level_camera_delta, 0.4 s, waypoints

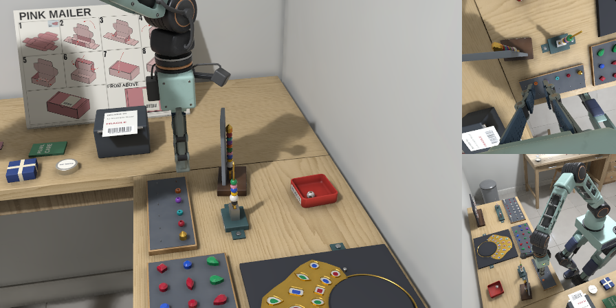R -104 493 792, 0 100 -1, 16 -1 -99, 22. Base. Camera 594, -1 52 85, 100 2 0

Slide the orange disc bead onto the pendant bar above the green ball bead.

R484561511500500500500 B500500500
